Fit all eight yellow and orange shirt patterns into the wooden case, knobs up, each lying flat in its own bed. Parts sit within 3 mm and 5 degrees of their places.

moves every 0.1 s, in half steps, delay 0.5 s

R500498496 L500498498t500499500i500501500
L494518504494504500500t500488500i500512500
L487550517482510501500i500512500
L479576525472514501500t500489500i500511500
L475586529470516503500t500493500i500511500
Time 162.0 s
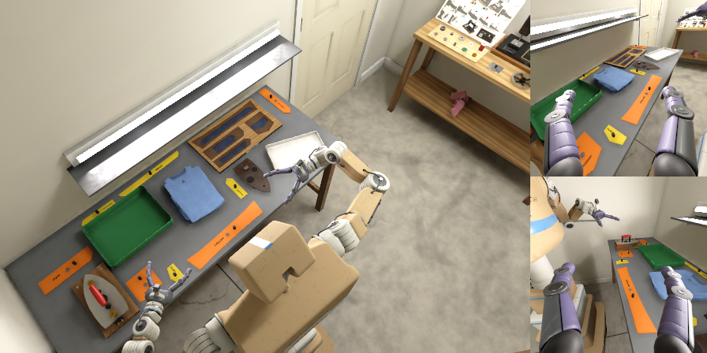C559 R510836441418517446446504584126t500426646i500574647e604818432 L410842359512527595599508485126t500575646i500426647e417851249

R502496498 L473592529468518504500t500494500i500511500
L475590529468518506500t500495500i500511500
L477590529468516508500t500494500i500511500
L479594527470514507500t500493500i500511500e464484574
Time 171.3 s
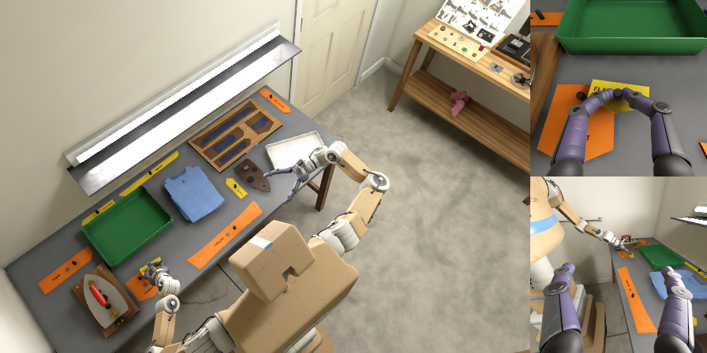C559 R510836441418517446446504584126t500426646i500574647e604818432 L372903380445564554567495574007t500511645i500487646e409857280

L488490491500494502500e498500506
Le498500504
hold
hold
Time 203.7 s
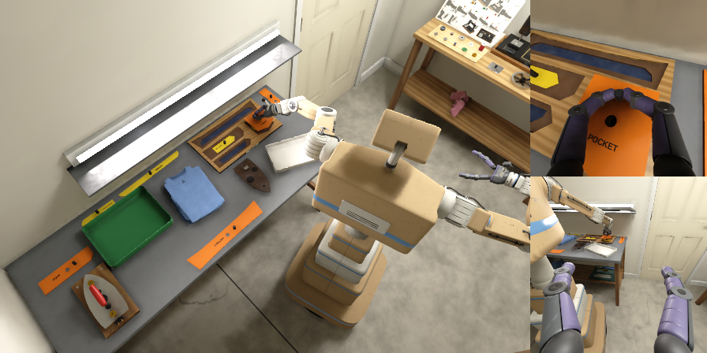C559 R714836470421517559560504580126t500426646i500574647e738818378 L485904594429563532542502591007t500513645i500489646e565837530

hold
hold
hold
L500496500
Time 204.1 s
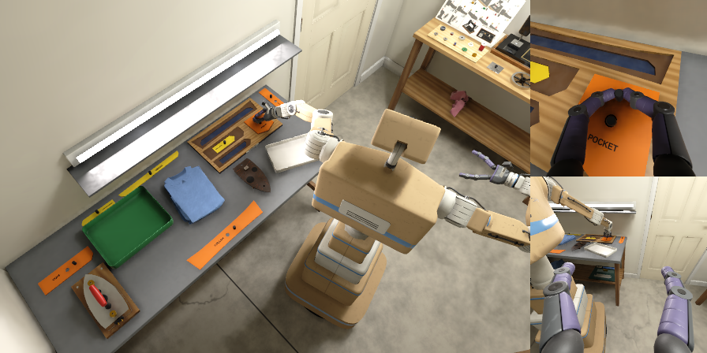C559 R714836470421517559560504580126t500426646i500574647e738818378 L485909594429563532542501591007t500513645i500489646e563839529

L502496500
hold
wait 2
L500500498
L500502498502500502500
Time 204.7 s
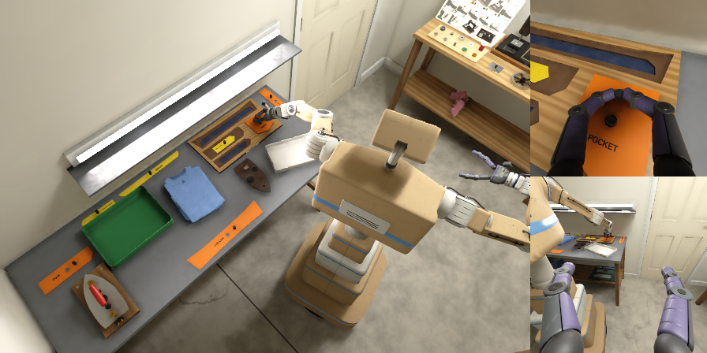C559 R714836470421517559560504580126t500426646i500574647e738818378 L485908594429563532542501591007t500513645i500489646e563839529

L500506498
L500510498500500500500
L498506498
hold
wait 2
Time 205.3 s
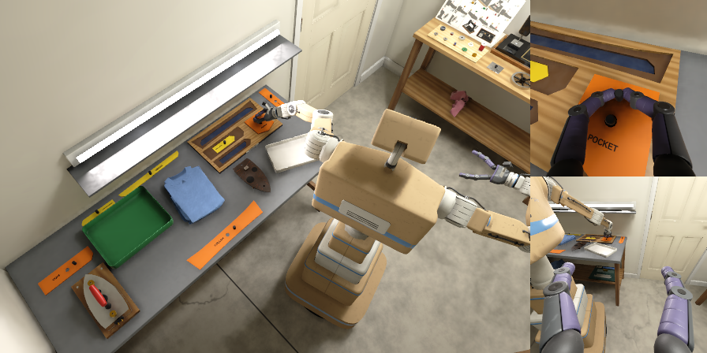C559 R714836470421517559560504580126t500426646i500574647e738818378 L486909594429562533542501591007t500513645i500489646e563839529

L500500498t500489495i500517492
Lt500501500i500501500
Lt500502500i500498500
L498498498t500504500i500496500
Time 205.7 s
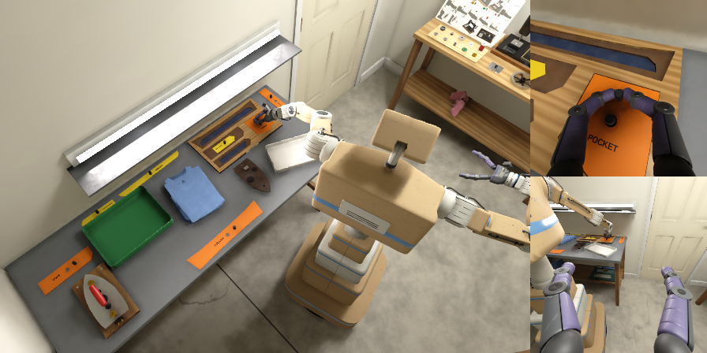C559 R714836470421517559560504580126t500426646i500574647e738818378 L486911594429562532542501591007t500513645i500489646e562840529

L498496498t500510500i500488500
L498492498t500515501i500484500
L496478496t500509501i500488500
L486460493500496498500i500494500
L459450482498490492500i500499500
L431448473497484488500
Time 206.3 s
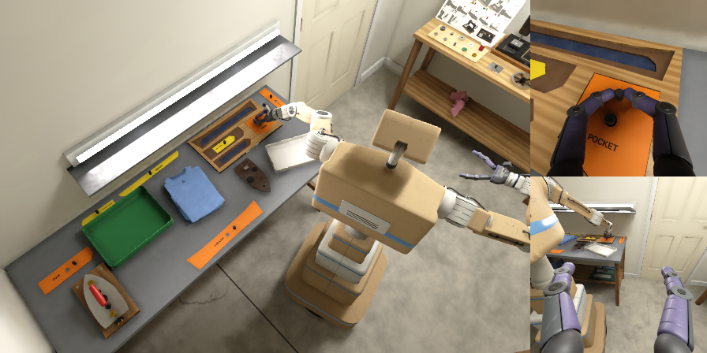C559 R714836470421517559560504580126t500426646i500574647e738818378 L486911594429562532542501591014t500517645i500486646e562840529

L418456468497480488500
L420468468497480488500
L453484480498488490500
L484492493
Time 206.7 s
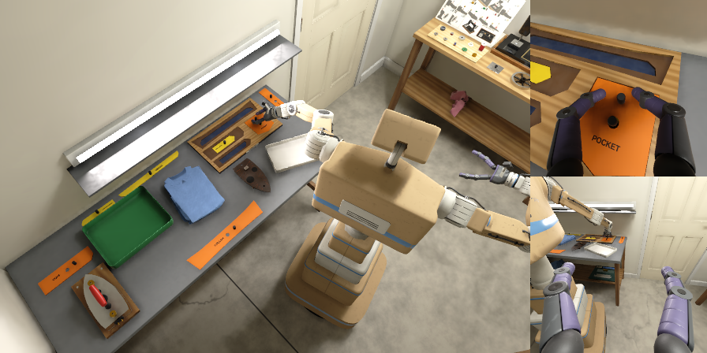C559 R714836470421517559560504580126t500426646i500574647e738818378 L483905593429563531541501591038t500527646i500473646e563836531

hold
hold
hold
B495502502
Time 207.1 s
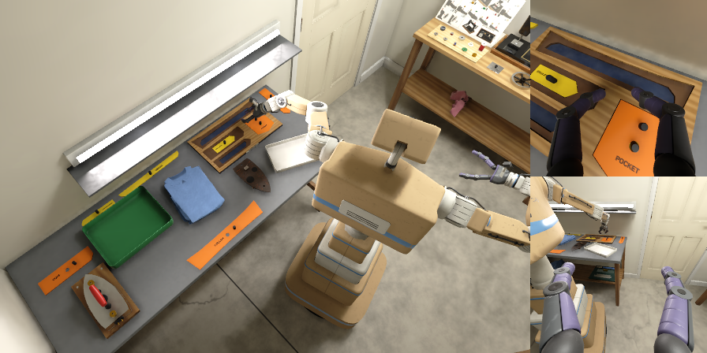C559 R714836470421517559560504580126t500426646i500574647e738818378 L468898586431570520528500596038t500527646i500473646e552830536

B486506507
B475511512
B465515517
B457518521
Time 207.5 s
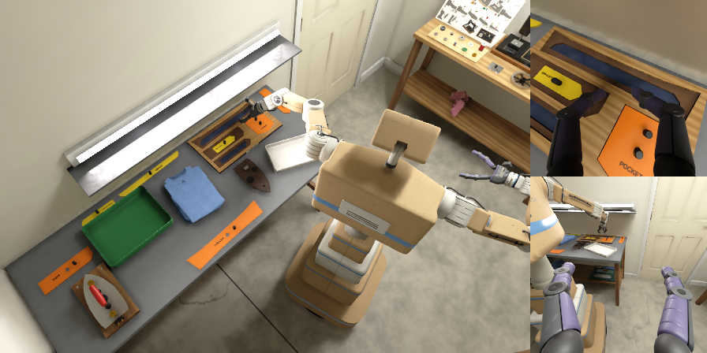C559 R714836470421517559560504580126t500426646i500574647e738819378 L467897586432571520528500596038t500527646i500473646e552829536

B450521525
B444524528
B440525530
B438526531
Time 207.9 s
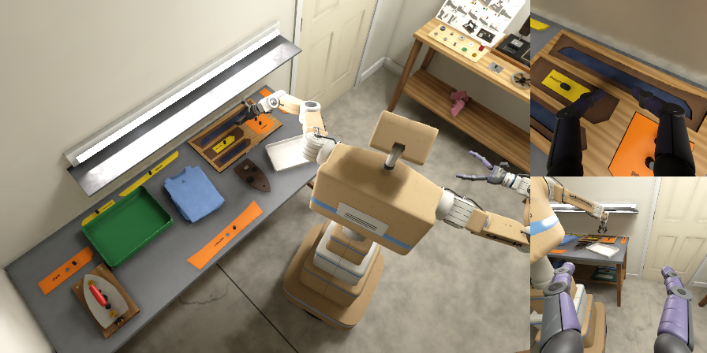C559 R706836468419517556558504582126t500426646i500574647e730818376 L457897578431571518525500597038t500527646i500473646e540829528

B439525530
B438525530
B442524528
B450522525
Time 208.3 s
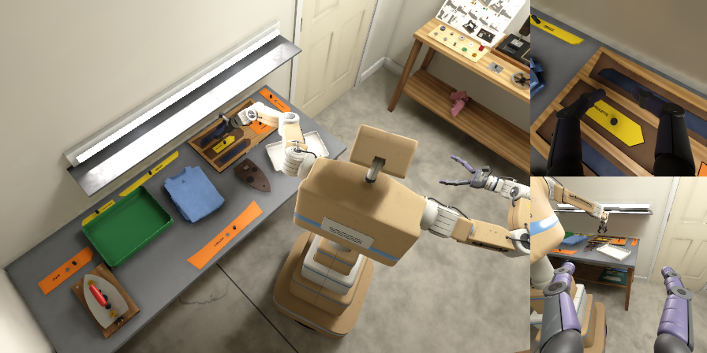C559 R684836461415517550551504586126t500426646i500574647e714818371 L426897552430571513518500598038t500527646i500473646e512829507

B456519523
B465515518
B474511513
B483507508
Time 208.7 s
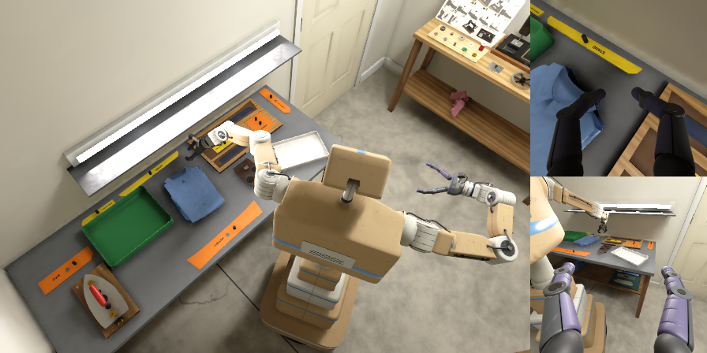C559 R657836450411517542544504590126t500426646i500574647e697818364 L393897517430571506509500600038t500527646i500473646e483829481

B493503504
B494505503
B489510507
B481516512
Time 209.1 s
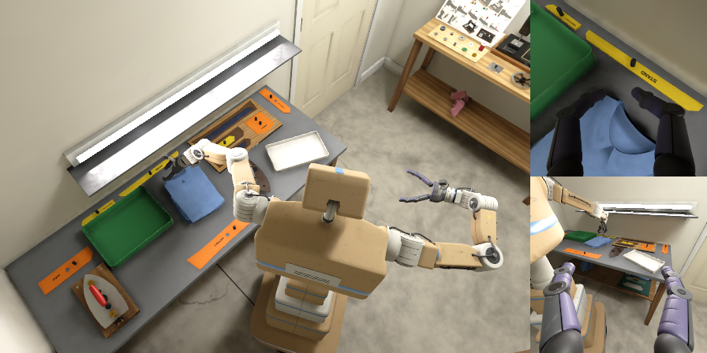C559 R640836442409517537538504592126t500426646i500574647e686819360 L372898493429571502503500600038t500527646i500473646e466829464

B473522516
B465528520
B460532524
B455536526
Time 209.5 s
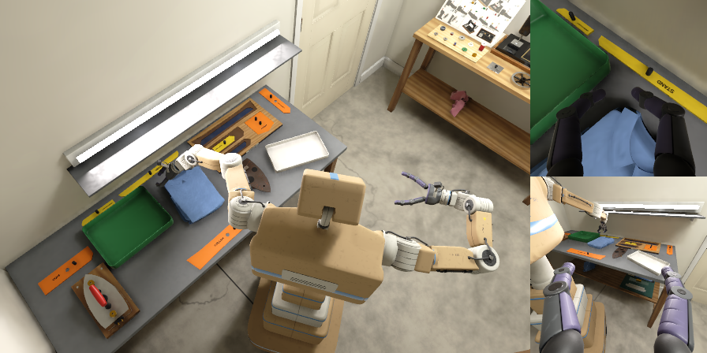C559 R637837441408517535536504593126t500426646i500574647e682819359 L368897487429571501501500600038t500527646i500473646e461829459

B451539528
B450540530
B451539530
B451539529
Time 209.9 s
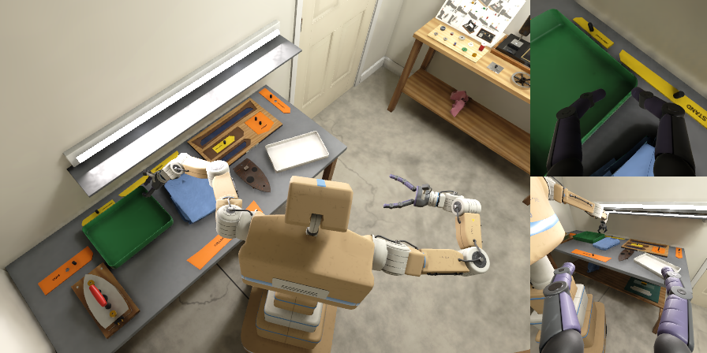C559 R619836435406517530531504595126t500426646i500574647e669818355 L348897467429571497496500600038t500527646i500473646e442829444

B454537527
B458534525
B462530522
B468525519
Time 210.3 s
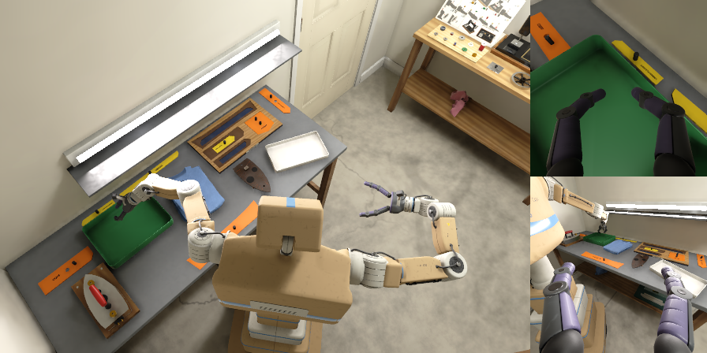C559 R591836426404517522523504597126t500426646i500574647e647818350 L319897434430571491487500599038t500527646i500473646e414829418

B476520515
B484513510
B492507504
hold
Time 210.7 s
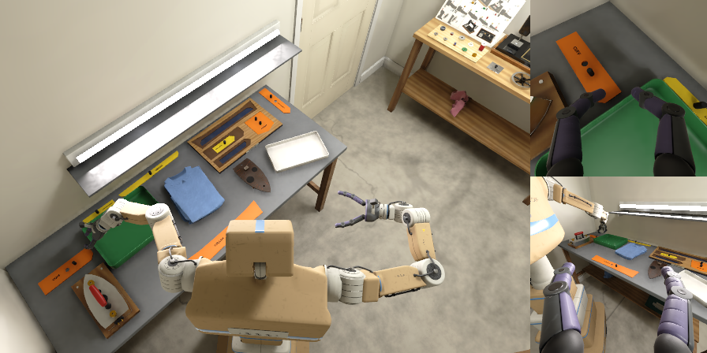C559 R567836415403517515516504599126t500426646i500574647e630819344 L295898402431571486480500598038t500527646i500473646e392829395

hold
hold
hold
hold
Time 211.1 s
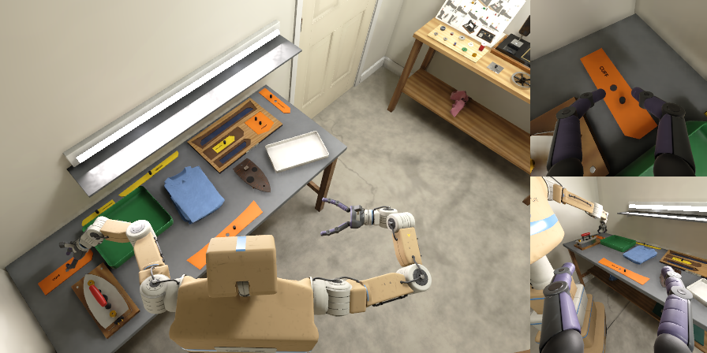C559 R556836409402517511512504599126t500426646i500574647e623819342 L284898385432571483476500597038t500527646i500473646e383829384

hold
hold
L500526510t500497500i500502500
L501554518t500495500i500504500
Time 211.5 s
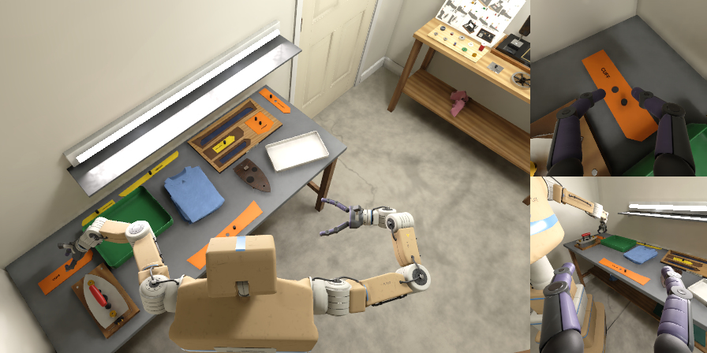C559 R556836409402517511512504599126t500426646i500574647e623818341 L285897386431571483476500597038t500527646i500473646e383829384

L499562514t500495500i500504500
L500556506t500495500i500504500
L500542502t500495500i500504500
L502526498t500495500i500504500
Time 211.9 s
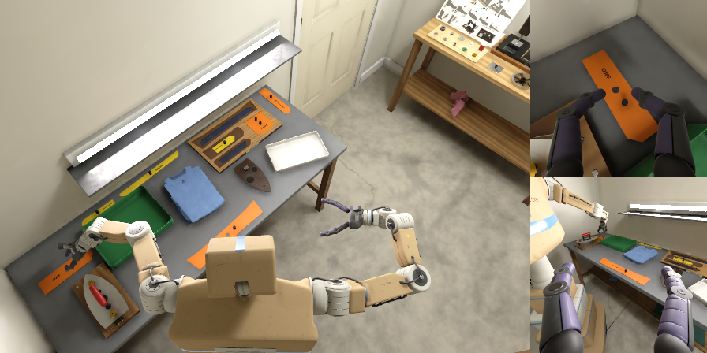C559 R556836409402517511512504599126t500426646i500574647e623818341 L284898386431571483476500597037t500527646i500473646e382830383

L502510498t500495500i500504500
L502502498t500495500i500504500
Lt500495500i500504500
Lt500495500i500504500
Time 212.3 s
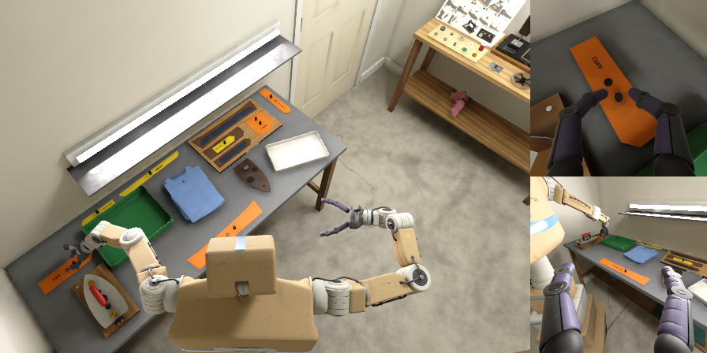C559 R556836409402517511512504599126t500426646i500574647e623818341 L285911389431571483476500597027t500521646i500477646e376835377

Lt500495500i500504500
Lt500497500i500504500
Lt500495498i500507498
Lt500487493i500520491
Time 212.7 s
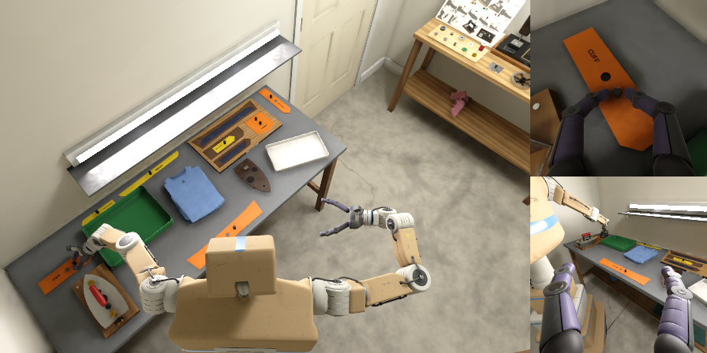C559 R556836409402517511512504599126t500426646i500574647e623818341 L285914389431571483476500597016t500515646i500482646e375835375

Lt500479488i500531483
Lt500478487i500533481
hold
L500496496t500479489
hold
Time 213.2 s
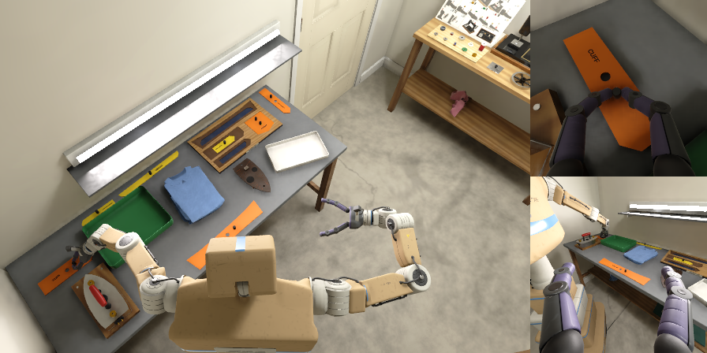C559 R556836409402517511512504599126t500426646i500574647e623819341 L284914389431571483476500597010t500511646i500484647e375835375

hold
L502496498
hold
L502488498498500502500
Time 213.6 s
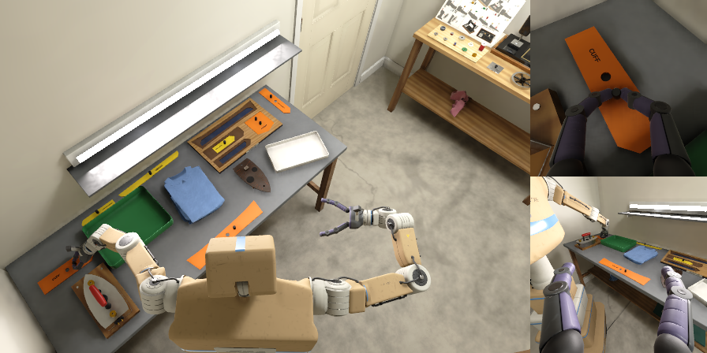C559 R556836409402517511512504599126t500426646i500574647e623818341 L284914389431571483476500597007t500509645i500485646e375835375

L502472498496500504500
L506452502496502506500
L514430509494502508500
L527424521494500508500
L544434536
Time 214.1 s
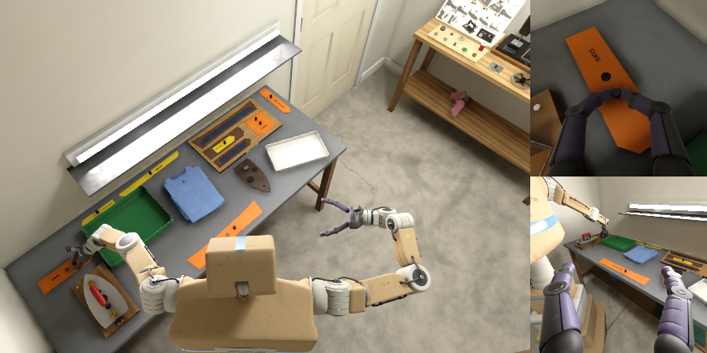C559 R556836409402517511512504599126t500426646i500574647e623818341 L284914389431571483476500597007t500509645i500485646e375835376

L556452549
L565476559
L565492557
L561498553
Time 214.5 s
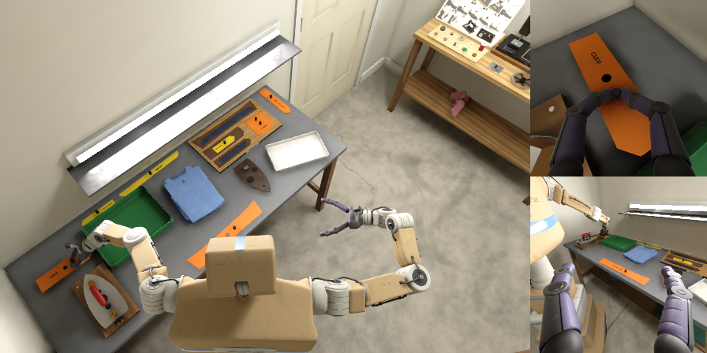C559 R556836409402517511512504599126t500426646i500574647e623819341 L286903390428567481477502597007t500509645i500485646e386832384

L544498538
L521498517
hold
hold
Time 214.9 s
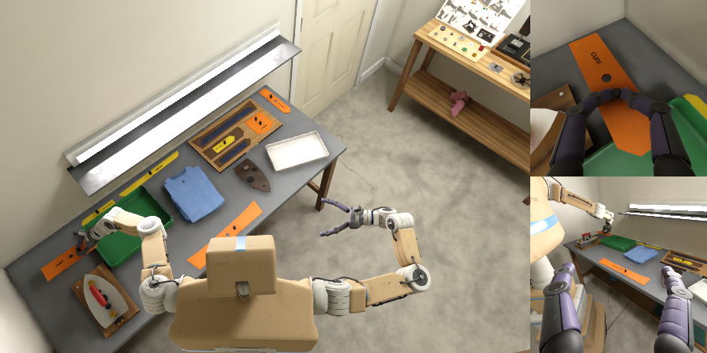C559 R556836409402517511512504599126t500426646i500574647e623818341 L298895402427566481477502597007t500509645i500485646e396828390

L500498498
B501499499
B506496497
B513492493
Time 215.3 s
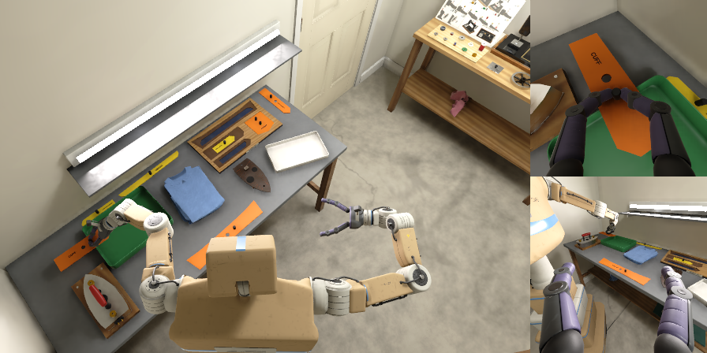C559 R556836409402517511512504599126t500426646i500574647e623818341 L306895408427566480476503597007t500509645i500485646e400827391

B519487488
B525482484
B530478482
B534475479
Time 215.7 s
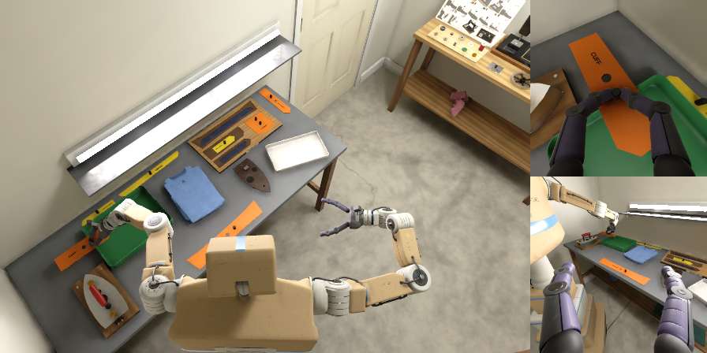C559 R556836409402517511512504599126t500426646i500574647e624818342 L306895409427566481476503597007t500509645i500485646e400827393

B538473477
B541471475
B543469473
B544468473
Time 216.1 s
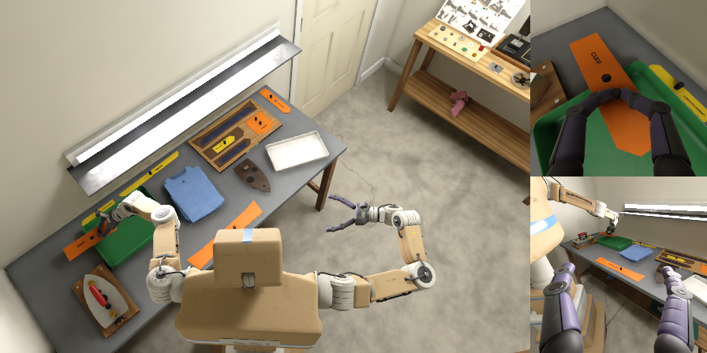C559 R566836415403517515516504599126t500426646i500574647e632819346 L316895425427566483480503598007t500509645i500485646e411826406

Lt500480489i500534481 B543469474
B542470474
B540471475
B536474478
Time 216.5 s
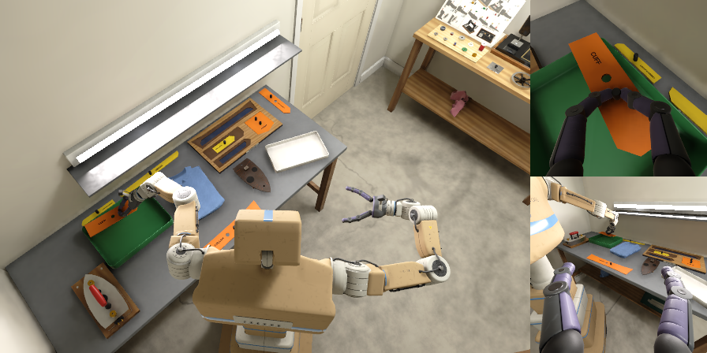C559 R586836425404517522523504597126t500426646i500574647e647819352 L337895453426566489487503599007t500509645i500485646e431826428

B532477480
B528480483
B523484486
B517489490
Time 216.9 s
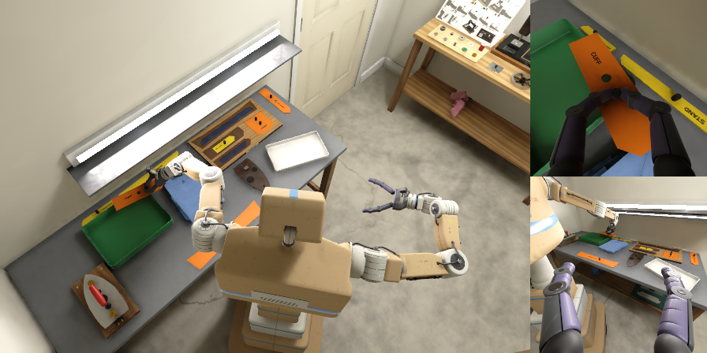C559 R608836435406517529531504595126t500426646i500574647e663818356 L363895483425566495495503600007t500509645i500485646e454827450

B510493494
B504497498
B504498498
B509497495
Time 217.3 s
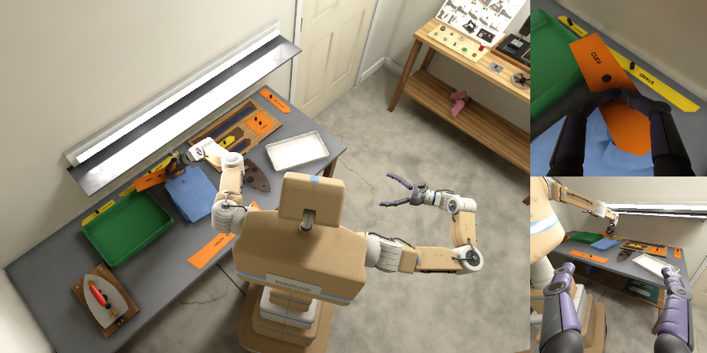C559 R625836441408517535536504593126t500426646i500574647e673818359 L382895502424566499501503600007t500509645i500485646e470827463

B515495491
B521493489
B526491486
B531489483
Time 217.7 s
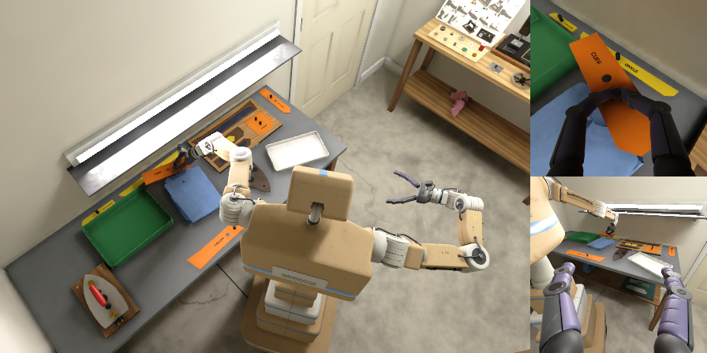C559 R629836442408517536537504593126t500426646i500574647e676818360 L387895507425566500502503600007t500509645i500485646e474827467

L500496496500500502500 B535487481
B539486479
B541485478
B543484477
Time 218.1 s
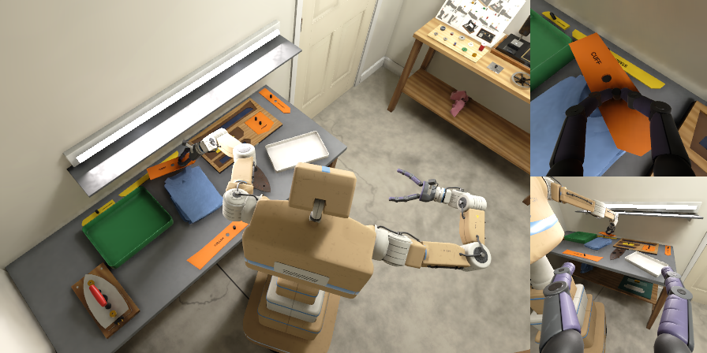C559 R635836446409517539540504592126t500426646i500574647e681819363 L396895518425566502505503600007t500509645i500485646e481826476

B544484476
B545484475
B545483475
B543484477
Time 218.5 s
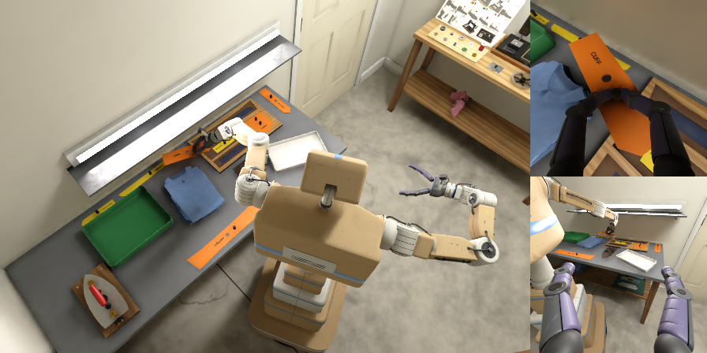C559 R649836453412517544545504589126t500426646i500574647e690819368 L414895539424565507511503599007t500509645i500485646e499827493

B542485478
B539486479
B536487480
B531489483
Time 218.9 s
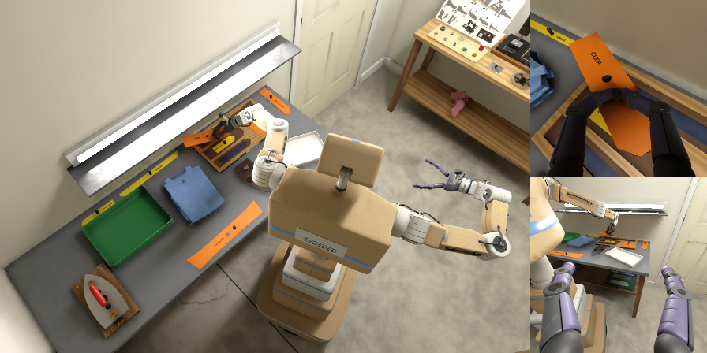C559 R667836461415517550552504586126t500426646i500574647e702818373 L439895564425565512518503598007t500509645i500485646e520827512

B526491486
B521492488
B516494491
B509497495
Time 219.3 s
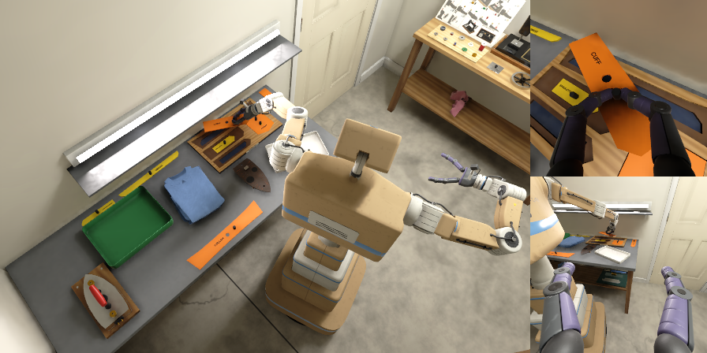C559 R684836467419517556557504582126t500426646i500574647e712818376 L463895585426565517525503597007t500509645i500485646e540827527

hold
hold
hold
hold
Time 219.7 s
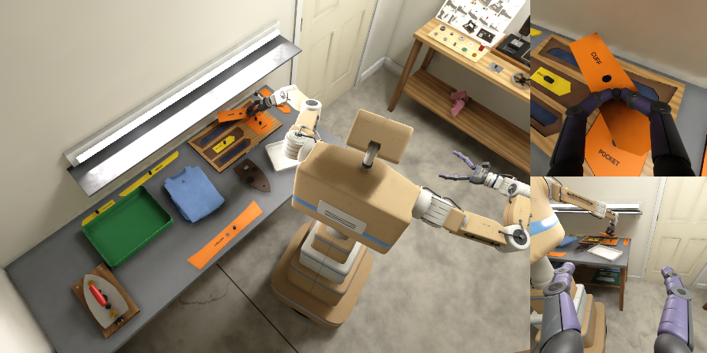C559 R695836470421517559560504580126t500426646i500574647e718818378 L479895597427565520529503596007t500509645i500485646e552827535

hold
hold
hold
hold
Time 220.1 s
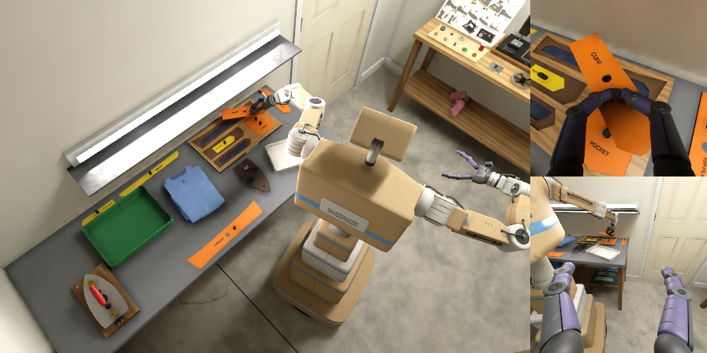C559 R696836470421517560561504579126t500426646i500574647e718818378 L481895598427565521529503596007t500509645i500485646e553827536

L477502473500488500500
L455508446500476500500
L443512433500468500500
L438514427500466500500
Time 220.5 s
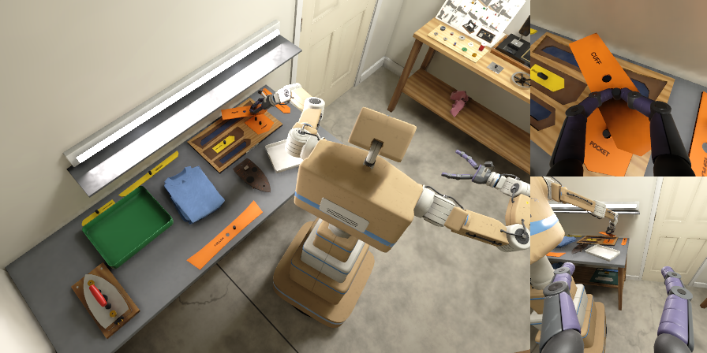C559 R696836471421517560561504579126t500426646i500574647e718818379 L481895599427565520529503596007t500509645i500485646e552827536

L436514425500464500500
L438514427500464500500
L438514425500464500500
L441512429500468500500t500480490i500534480
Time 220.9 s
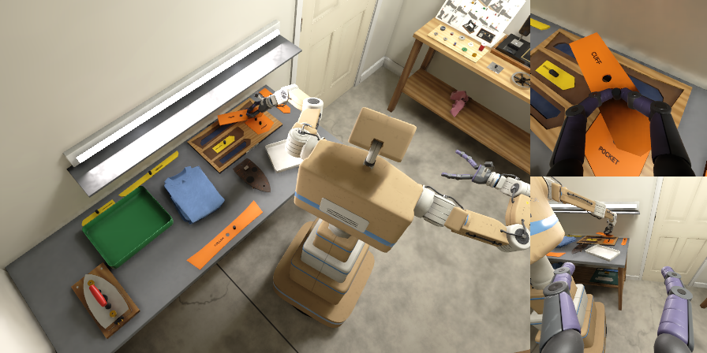C559 R696836471421517560561504579126t500426646i500574647e718818378 L473897589425565510515503599007t500509645i500485646e550827536

L449510438500472500500
L462506456500478500500
L479500475500488500500
hold
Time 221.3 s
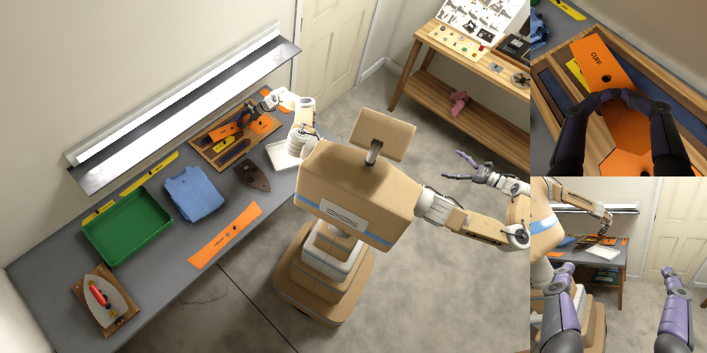C559 R696836471421517560561504579126t500426646i500574647e718818379 L460900573425565490489502599007t500509645i500485646e541828538

L500496498
hold
hold
hold
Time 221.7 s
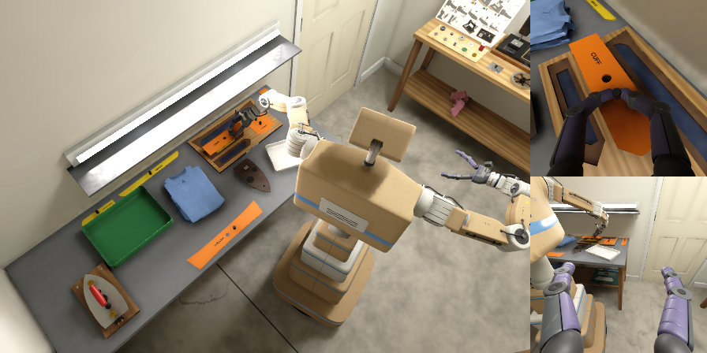C559 R696836471422517560561504579126t500426646i500574647e718818379 L451902563427565478473502596007t500510645i500486646e533828539

L500498498
hold
hold
hold
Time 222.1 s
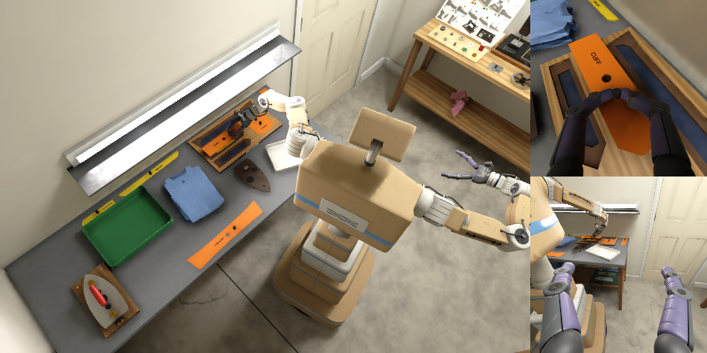C559 R696836471421517560561504579126t500426646i500574647e718819379 L451902563428565478473502596007t500510645i500486646e533828539

L502508496
L504518494502502502500
L502522494
L500522496
L500520498
L500516498
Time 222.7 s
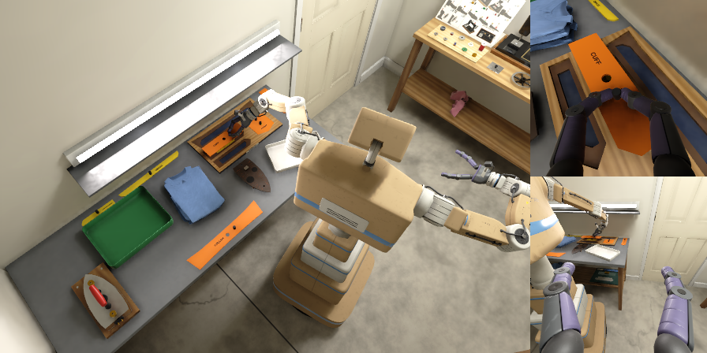C559 R696836471421517560561504579126t500426646i500574647e718818379 L452903563428565478473502596007t500510645i500486646e533829538

L500512498
L500508498
L500504498
hold
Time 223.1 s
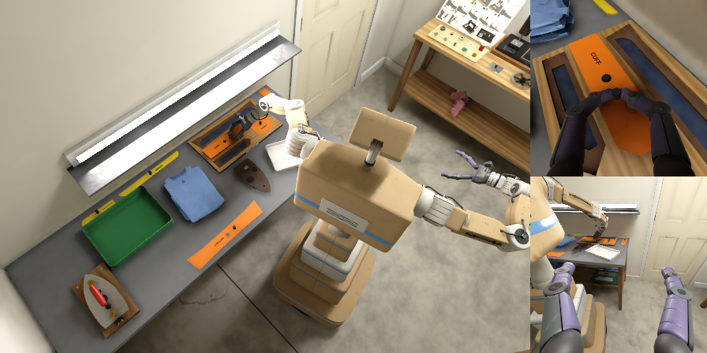C559 R696836471421517560561504579126t500426646i500574647e718818379 L452909563427565479474501596007t500510645i500486646e531832537

hold
hold
L498500498t500490496i500519492
L498502498t500501500i500501500
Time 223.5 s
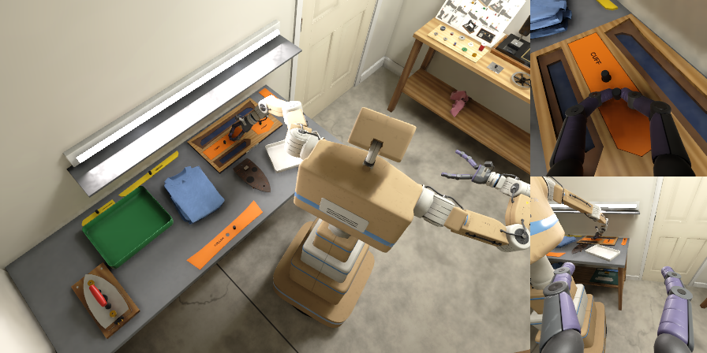C559 R696836471421517560561504579126t500426646i500574647e718818379 L452911563427565479474501596007t500510645i500486646e529833536

Lt500502500i500498500
L500498498t500504500i500496500
Lt500512500i500490500
L498492496t500517500i500485500
L492478492500502500500t500513500i500491500
L483464487500508498500t500506500i500496500
